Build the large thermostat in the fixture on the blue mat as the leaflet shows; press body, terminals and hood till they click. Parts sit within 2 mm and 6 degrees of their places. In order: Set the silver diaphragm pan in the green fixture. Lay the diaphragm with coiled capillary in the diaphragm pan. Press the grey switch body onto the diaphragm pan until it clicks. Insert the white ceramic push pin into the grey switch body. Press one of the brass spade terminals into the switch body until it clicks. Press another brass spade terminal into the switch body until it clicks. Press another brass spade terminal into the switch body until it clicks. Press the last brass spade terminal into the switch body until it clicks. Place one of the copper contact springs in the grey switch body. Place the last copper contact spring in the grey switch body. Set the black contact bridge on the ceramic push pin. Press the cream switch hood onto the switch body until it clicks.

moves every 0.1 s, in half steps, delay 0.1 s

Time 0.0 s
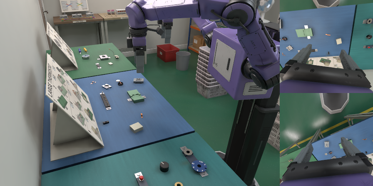C529 R534580533500600500509500400094e578544602 L498585451500600500509500400094e574525415

hold
B500500503
B500500511
B500500524
B500500537
R499500496 L501500494 B500500548
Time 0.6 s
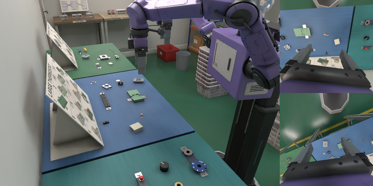C529 R533580530500600500513500401094e575544601 L499585446500600500513500401094e576525414

B500500558
R499500496 B500500567
B500500574
L502500498 B500500579
B500500582
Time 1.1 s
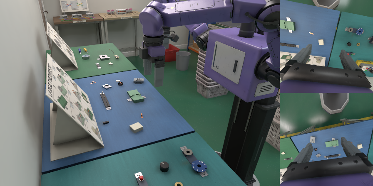C529 R526580507500600500534500406094e553544587 L512585417500600500534500406094e592525404

B500500584
B500500584
B500500583
B500500579
B500500573
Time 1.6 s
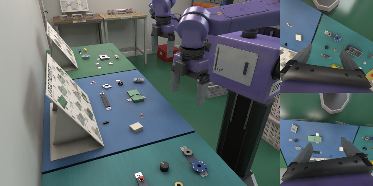C529 R525580475500600500560500420094e527544560 L538585386500600500560500420094e618525397

B500500565
B500500556
L498498502 B500500546
B500500534
B500500522
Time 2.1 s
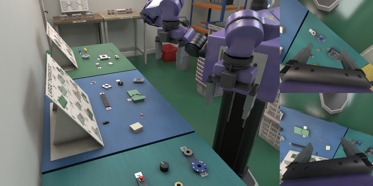C529 R529580454500600500575500434094e514544536 L560585369500600500575500434094e638525396

R498500502 L498500502 B500500510
R499500504 L496500503
hold
hold
hold
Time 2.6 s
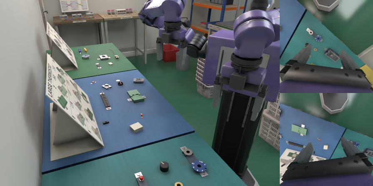C529 R530580452500600500577500436094e512544531 L563585368500600500577500436094e642525397

hold
R489508510500494500460
R473518524502486500500
R449538548504472497500
R424554569506460497500
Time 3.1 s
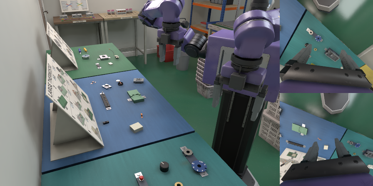C529 R528582454500600500579500439054e511546533 L563585367500600500577500436094e642525397

R406568586507450495500
R394576596508446497500
R390580602508442497500
R387582605508440499500
R387584605510440500500
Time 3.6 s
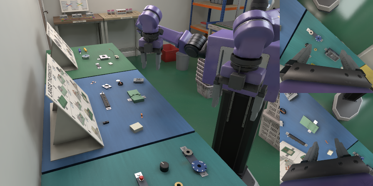C529 R509595470502600504595499469054e509564546 L563585368500600500577500436094e642525397

R385584605510440500500
R385584603510440502500
R383582603510440502500e533582543
R383582603510440502500e534568537
R383582605512440502500e536554537
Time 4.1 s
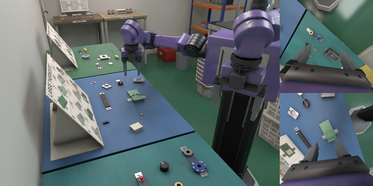C529 R487611490499600510600500509054e514585557 L563585368500600500577500436094e642525397

R383582607511440504500e535550531
R381582608511440506500e532554523
R381580606509440507500e528560514
R384580601509442507500e523556506
R397576589507446507500e519548503
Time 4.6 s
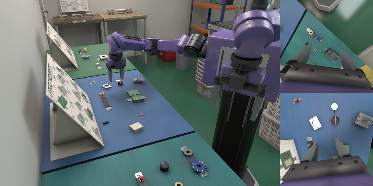C529 R464627510493599514588500547054e520596563 L563585368500600500577500436094e642525397

R412568574507454507500e515530504
R437550552505468505500
R461530532
R480514515503492504500
hold
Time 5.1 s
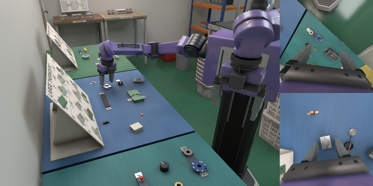C529 R450638522487598515574499567054e522602563 L563585368500600500577500436094e642525397

R498500502500498502500
hold
hold
hold
R500508498
R500516498
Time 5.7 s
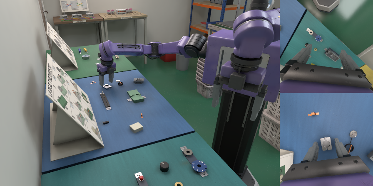C529 R449639523486598515573500568054e523602564 L563585368500600500577500436094e642525397

R500524498
R500524498
R500518498
hold
hold
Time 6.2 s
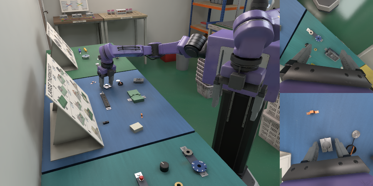C529 R449642522486598515573500568054e523603564 L563585368500600500577500436094e642525397

hold
R500500500
R500500500500500500478
hold
R500500500
hold
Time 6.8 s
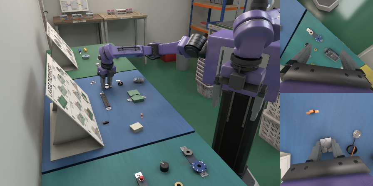C529 R449643522486598515573500568035e523603564 L563585368500600500577500436094e642525397

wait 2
R500488500
R502476500
R511458492500502500500
R527448480500506500500
R558454455500514500500
R586470432500524500500
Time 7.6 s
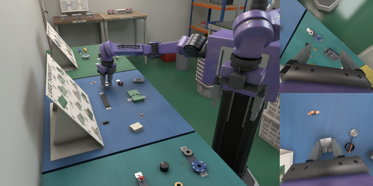C529 R450638521486598515574500567035e523601564 L563585368500600500577500436094e642525397

R614486411500530500500e499478506
R630498401500534498500e492476499
R639504393500536498500e483466493
R641508393500536498500
R632512400500534498500
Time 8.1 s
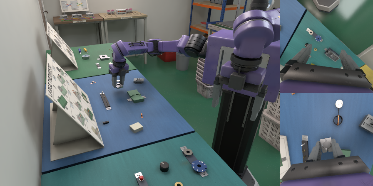C529 R471634505488598518585501553035e522597565 L563585368500600500577500436094e642525397

R620514410500530498500
R589516435498524498500
R558514458498516498500
R531510479
hold
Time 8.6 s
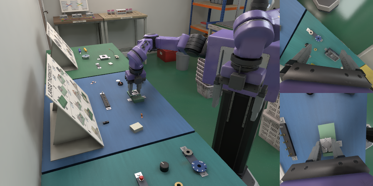C529 R492637490491598520593501536035e516589560 L563585367500600500577500436094e642525397

hold
hold
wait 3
R500502498
R499504496
R501510496
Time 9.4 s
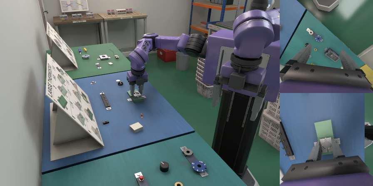C529 R493637488492598519594501534035e516588560 L563585368500600500577500436094e642525397

R501514496
R502516498
R500512500
hold
hold
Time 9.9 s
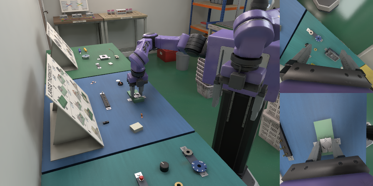C529 R493640488492598519594501534035e515588559 L563585368500600500577500436094e642525397

hold
R502500500
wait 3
R500500500500500500510
R500500500500500500509
hold
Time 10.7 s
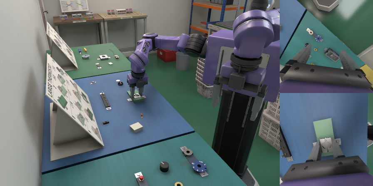C529 R493640488492598519594501534040e515588559 L563585368500600500577500436094e642525397

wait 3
R500490500
R500478500500504500500
R497466509500518498500
R493464517498538498506
R485472533496566499500
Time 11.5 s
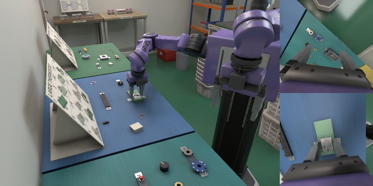C529 R493638488493598519595501532044e515588559 L563585368500600500577500436094e642525397

R480484544494592499500
R475494550492612501500
R472500555492622501500
R470502555492626503500
R470504555492626503500
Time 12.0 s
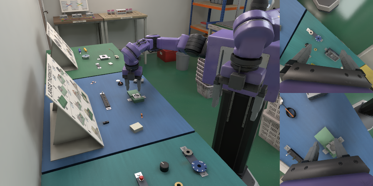C529 R489634496504599516597500474050e520591564 L563585368500600500577500436094e642525397

R468504556495626505500
R469504558495626507500e541522528
R467504558497628507500
R467504558497628509500
R466504556499628508500
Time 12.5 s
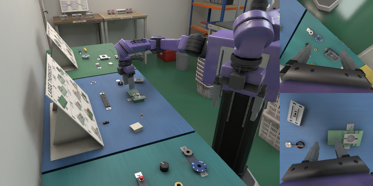C529 R483635507510599505543500410050e528595570 L563585368500600500577500436094e642525397

R464504556501626508500e536506523
R465502558501626508500e531502519
R465504558503626508500e529502518
R465504560505628507500e525494516
R465504558505624507500e520492513
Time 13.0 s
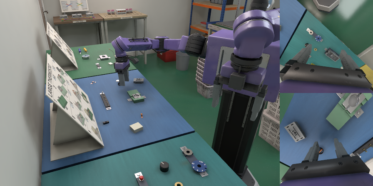C529 R476636518505600498460500408050e535596574 L563585368500600500577500436094e642525397

R468506554505610507500e518492511
R475510544505592505500
R483510531505564503500
R491508518502538502500
R495506509
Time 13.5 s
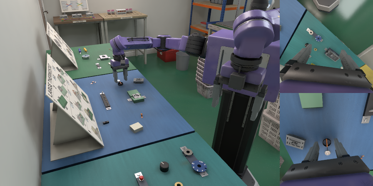C529 R470637528500600499410500457050e538594577 L563585368500600500577500436094e642525397

hold
hold
hold
hold
R500508500
R500518500
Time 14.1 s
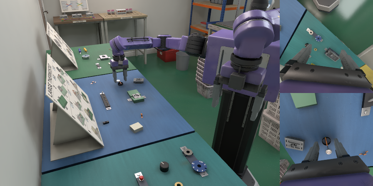C529 R470638529500600500407500464050e538594577 L563585368500600500577500436094e642525397

R500528502502502500500
R500530502
R500524502
hold
hold
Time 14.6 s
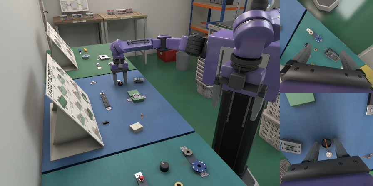C529 R470643529500600501406500465050e538595577 L563585368500600500577500436094e642525397

hold
hold
R500500500500500500477
hold
hold
hold
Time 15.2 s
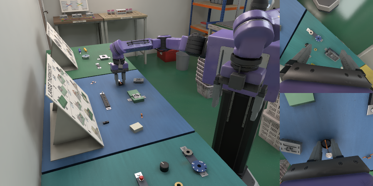C529 R470643529500600501406500465031e538595577 L563585368500600500577500436094e642525397

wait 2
R502490498500498500500
R502480498500494500500
R507468491500476500500
R512464484500452500500
R518470473500420500500e495512495
R523482464500396500500e495520493
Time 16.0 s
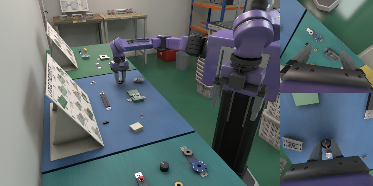C529 R470640528500600501410500456031e538594577 L563585368500600500577500436094e642525397

R526490458500380500500e493524491
R527496455500372498500e493522491
R529496455500368498500e493522491
R529498455500368500500e490522487
R529498455500368500500e492522489
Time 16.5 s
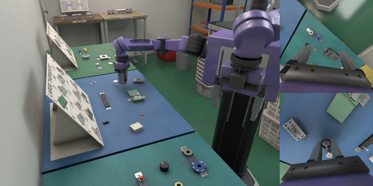C529 R475637521500600500467500406031e537598575 L563585368500600500577500436094e642525397

R529498455500368500500e490522487
R529498455500368500500e490520487
R529498455500368500500e488520486
R529496455500368500500e485518484
R529496455500366500500e485522482
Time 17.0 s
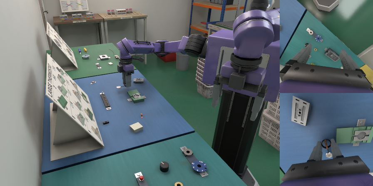C529 R481637512499600500553500415031e535603573 L563585368500600500577500436094e642525397

R529496455500366500500e485522482
R529498455500368500500e485522480
R528500457500374500500e485520480
R526502461500382500500e487520482
R519504469500406500500e489520483
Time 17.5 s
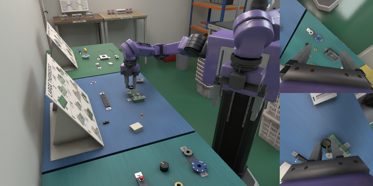C529 R487636503500600500599500488031e532607569 L563585368500600500577500436094e642525397

R515506477498432500500e494516487
R508506487498462500500e496510490
Re501510496
R502502500500494500500
hold
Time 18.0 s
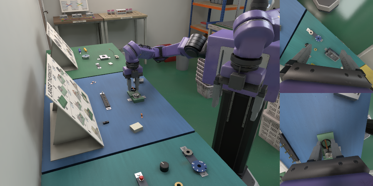C529 R489637499500600499594501533031e531610567 L563585368500600500577500436094e642525397

hold
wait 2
R500502500
R500506500500502500500
R500512500
R500516500
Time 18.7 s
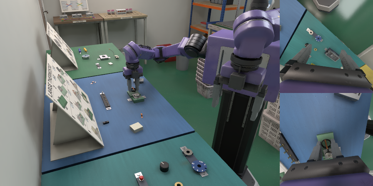C529 R490638499500600499594500534031e531610567 L563585368500600500577500436094e642525397

R500514500
R500512500
hold
hold
hold
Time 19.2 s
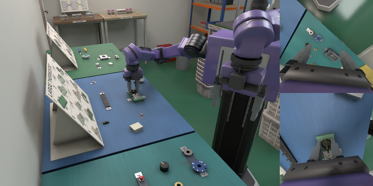C529 R489640499500600499594500533031e532612567 L563585368500600500577500436094e642525397

R500500500500500500510
R500500500500500500509
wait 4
R502490500
R502476500
R503454504500498500500
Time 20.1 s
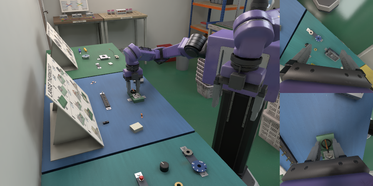C529 R489640499500600499594500533040e532612567 L563585368500600500577500436094e642525397

R502440512500492500500
R507442533500472500500
R513456559500448500520e533484527
R518478590500418500500e567500542
R524498616502396500500e597510550
